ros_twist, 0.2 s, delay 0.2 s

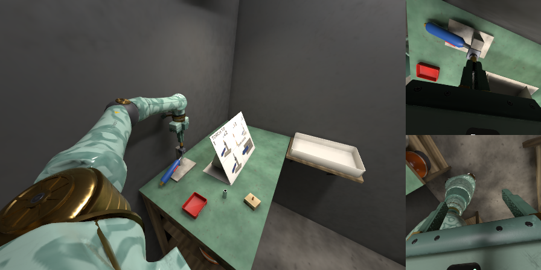R 314 -266 1237, 0 0 -100, 0 -100 0, 110. L 439 634 1076, -1 0 -100, 94 35 0, 6. Base. Head 48 31. Camera 94 67 1504, 57 63 -52, 74 -67 0

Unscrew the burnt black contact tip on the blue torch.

right_twist: {linear: {x: 0.000, y: 0.000, z: 0.000}, angular: {x: 0.00, y: 0.00, z: 0.00}}
right_gripper: {position: 0.110}
left_twist: {linear: {x: -0.001, y: 0.000, z: -0.005}, angular: {x: 0.00, y: 0.01, z: 1.04}}
left_gripper: {position: 0.017}
cmd_vel: {linear: {x: 0.000, y: 0.000}, angular: {z: 0.00}}
head: {pan: 0.00, tilt: 0.00}
